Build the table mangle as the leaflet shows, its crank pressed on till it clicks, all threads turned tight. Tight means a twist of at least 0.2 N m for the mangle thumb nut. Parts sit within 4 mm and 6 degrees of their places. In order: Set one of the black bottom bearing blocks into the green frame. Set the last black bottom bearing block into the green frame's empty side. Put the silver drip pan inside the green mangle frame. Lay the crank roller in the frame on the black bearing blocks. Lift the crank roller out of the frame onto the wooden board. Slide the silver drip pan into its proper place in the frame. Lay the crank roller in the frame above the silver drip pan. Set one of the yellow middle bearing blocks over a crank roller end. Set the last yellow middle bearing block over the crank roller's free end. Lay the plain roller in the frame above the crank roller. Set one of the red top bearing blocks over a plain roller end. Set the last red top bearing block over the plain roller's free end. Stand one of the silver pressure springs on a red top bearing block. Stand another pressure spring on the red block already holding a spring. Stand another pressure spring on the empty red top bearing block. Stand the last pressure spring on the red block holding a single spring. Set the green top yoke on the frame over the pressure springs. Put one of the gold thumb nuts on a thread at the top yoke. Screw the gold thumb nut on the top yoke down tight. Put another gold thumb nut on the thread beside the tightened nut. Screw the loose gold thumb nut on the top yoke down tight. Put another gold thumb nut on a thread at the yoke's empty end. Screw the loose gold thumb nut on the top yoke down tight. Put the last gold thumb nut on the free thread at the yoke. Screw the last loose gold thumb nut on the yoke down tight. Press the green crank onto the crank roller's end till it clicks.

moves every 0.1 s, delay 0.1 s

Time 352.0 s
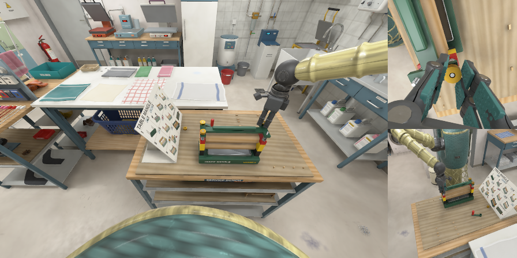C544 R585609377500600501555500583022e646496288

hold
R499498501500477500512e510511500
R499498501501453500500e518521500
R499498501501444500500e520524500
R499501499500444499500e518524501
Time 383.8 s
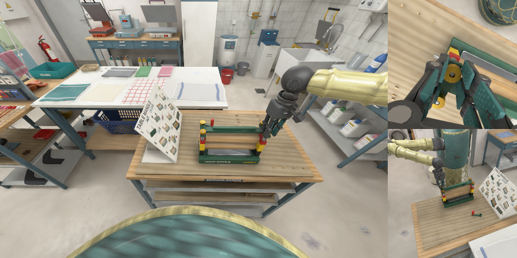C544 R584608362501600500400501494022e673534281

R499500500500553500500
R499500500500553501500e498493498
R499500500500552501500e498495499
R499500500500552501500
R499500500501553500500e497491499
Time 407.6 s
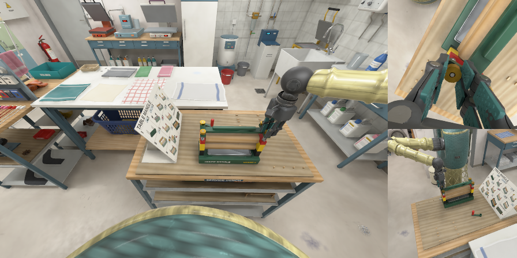C544 R584609362500600500472500596022e671528281

hold
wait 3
R499500500500500500524
hold
hold
hold
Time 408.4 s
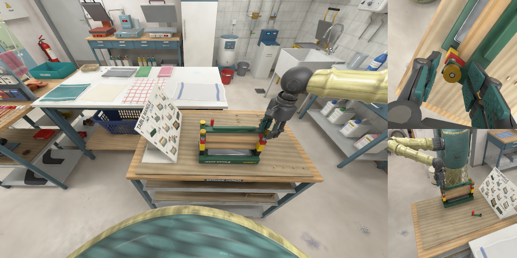C544 R584609362500600500472500596047e671528281

hold
hold
R500489500
R498479501500500499500
R489473509500502496500
R479475519499503493500e474474529
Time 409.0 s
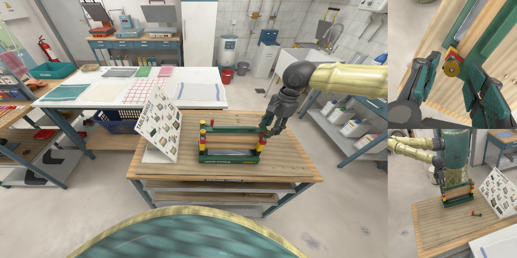C544 R584603362501600500472500596046e670526280

R470488529499504491500e463474544
R465503534499505490500e455477553
R463510535500506489500e449480556
R463511535500506489500e446484554
R463512535500505489500e444489551
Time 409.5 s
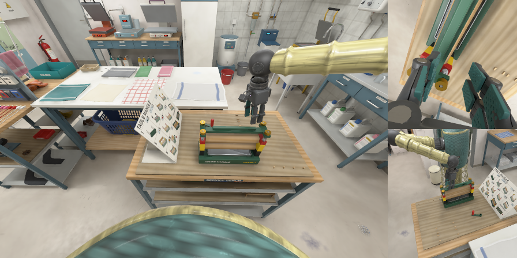C544 R566601378519598498481505598046e649513303

R463513536501505490500e443493547
R464514535501505490500e442497545
R465516534501505490500e441501542
R464518534501504490500e441507540
R465519534502504490500e440511537
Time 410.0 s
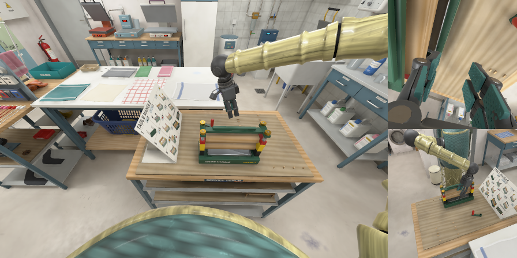C544 R547609396537593496492508599046e617510327

R466521534502504490500e440514534
R467522533502504490500e440519532
R467524532502504490500e441523529
R467525532502504490500e440527526
R468526532502504491500e440530523
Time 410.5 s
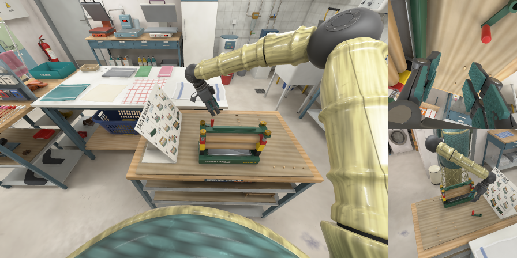C544 R528621414553584494502506600046e585519345

R468527532502503491500e440535520
R469526532502503490500e439539517
R470527531502503490500e439544514
R474528526503503492500e448543510
R481530519502502493500e459541505
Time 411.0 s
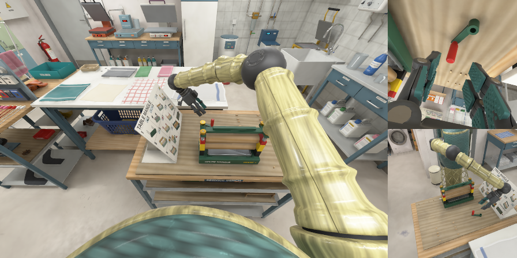C544 R510635430566574492510502600046e552540355

R491526511502501495500e474531503
R498521505
R501511502501500499500
hold
hold
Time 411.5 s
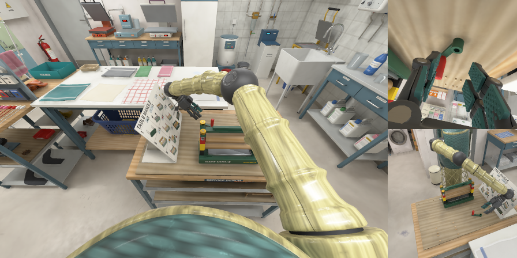C544 R506645434570570492512500599046e538554356

R501500500
hold
hold
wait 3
R501500500
hold
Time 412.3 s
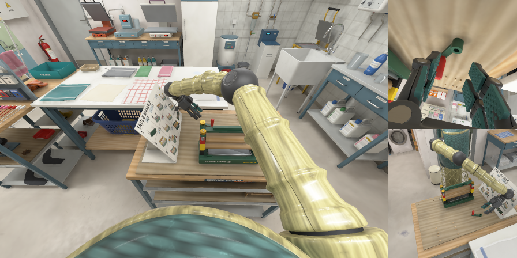C544 R506645434570571492512500599046e538554356

hold
hold
R506508499
R512517498
R516524497
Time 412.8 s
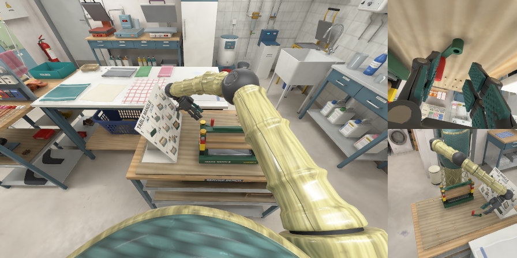C544 R508648434570571492512500599046e539554356

R517525498e514512503
R514522498
R511517498
R506508499
R501502499
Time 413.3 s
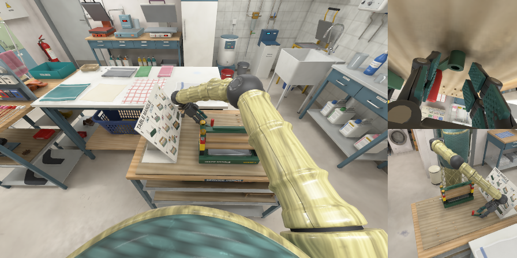C544 R515659433570570492512500599046e544560358

hold
hold
R500500500500500500461
hold
hold
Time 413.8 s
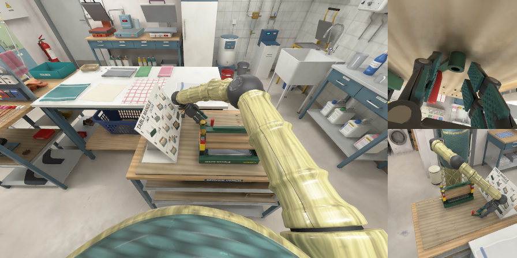C544 R515659433570571492512500599034e545560358

R500499500
hold
hold
R494490500
R489480501500500501500
R493468499501499505500e511475498
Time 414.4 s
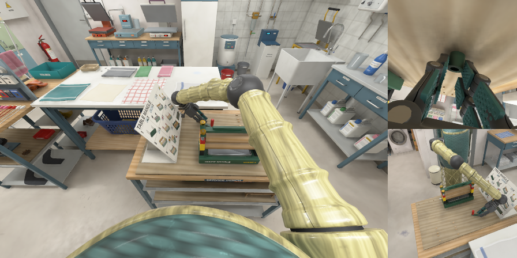C544 R514658433570571492512500599021e544559358

R504464495501498510500e535463496
R525468490502497515500e560454493
R541477485503497517500e577456488
R549482483503497518500e586462482
R549483483503497518500e587471477
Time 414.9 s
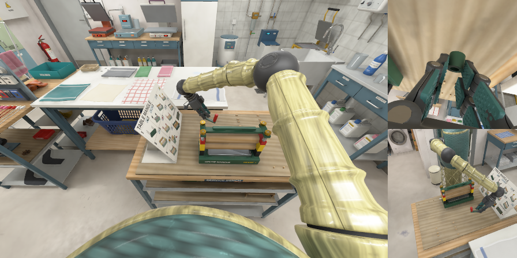C544 R522643430556583498507498600021e566540355

R549483483502497518500e584478473
R549483482502497517500e583485468
R550485481503497517500e583492463
R549487480503497518500e582498458
R547491478503497518500e572496455
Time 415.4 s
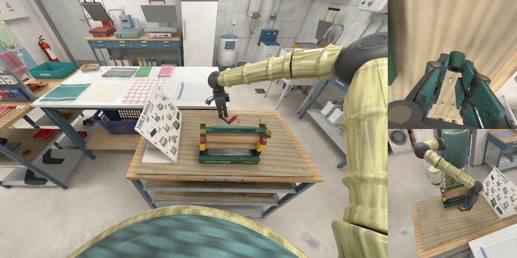C544 R548634421526596505502494600021e611528340

R545493477503497517500e558486453
R543496475504496517500e549480451
R542499472504496517500e545482449
R542503469504497518500e543488448
R541506468504497518500e542496448
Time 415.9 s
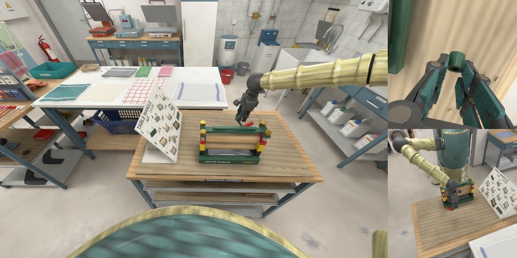C544 R572631409493599512498488599021e643522315

R539509466504496517500e542504448
R537511464504496517500e541511448
R536513463504496517500e540518447
R536514463504496516500e539526446
R536514463505496516500e537532445
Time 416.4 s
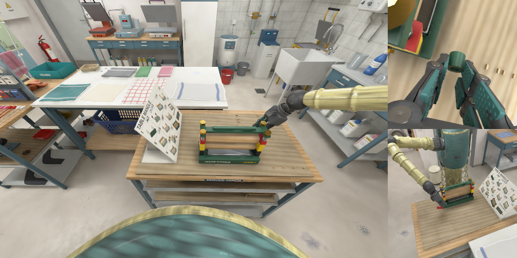C544 R594636391461590518497479598021e666525287

R535514464505497517500e533534445
R529513465504497517500e528539450
R521511469504496515500e524544454
R505508479503497511500
R489504490502498507500
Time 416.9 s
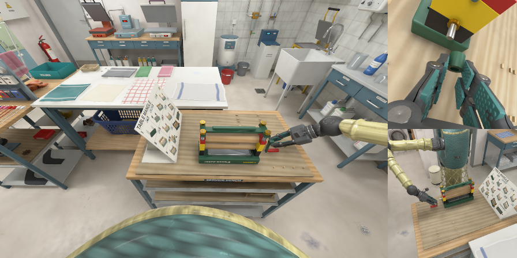C544 R611643372434572521499471596021e684545259

R486500498
hold
R497498500500500500500
hold
hold
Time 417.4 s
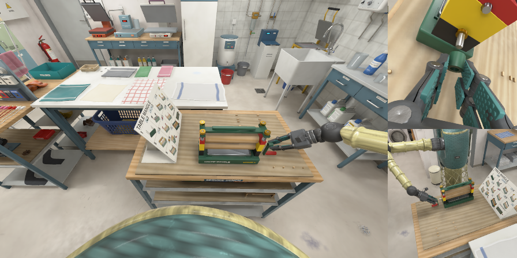C544 R608644370430568521499469595021e685549257

hold
R499500500
R496499500
R493499500
R493499500
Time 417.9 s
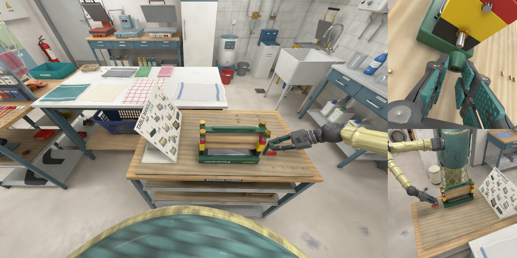C544 R608645370429568521499469595021e685549257

R494500500
R494500500
R494500500
R494499500
R493499500
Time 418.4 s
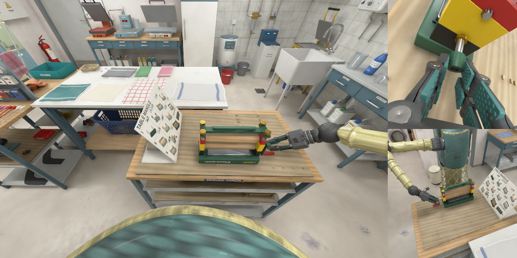C544 R604645370430568521499469595021e685548259

R493499500
R493500500
R494500500
R494500500
R493500500
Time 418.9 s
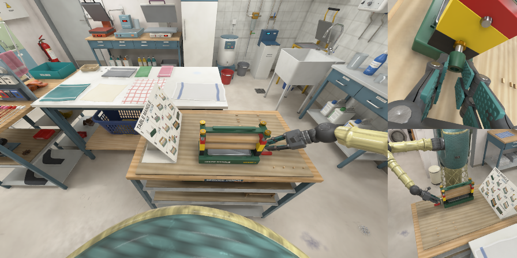C544 R601645370429568521499469595021e684548260

R493500500
R493500500
R494500500
R494500500
R493500500
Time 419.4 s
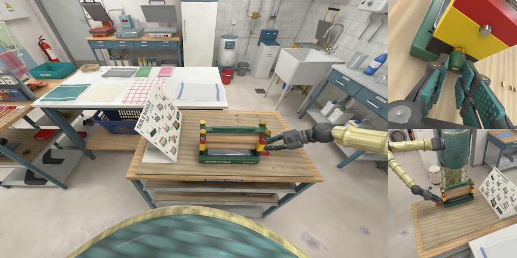C544 R598645370429568521499469595021e683547262

R493500500
R499500500
hold
hold
hold
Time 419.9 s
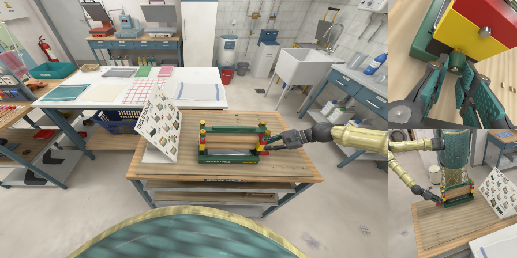C544 R598645370429568521499469595021e683546262

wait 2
R499500500
R500500500
R501500500
hold
R502500500
R503500500
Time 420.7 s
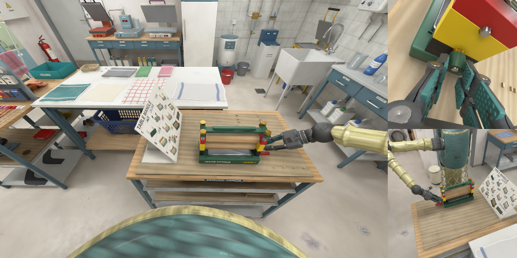C544 R598645370429568521499469595021e683546262

R503500500
R502500500
R500500500
hold
hold
hold
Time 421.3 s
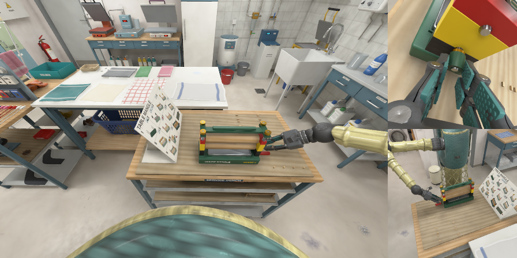C544 R599645370429568521499469595021e683546262

hold
hold
R500500500500500499522
hold
hold
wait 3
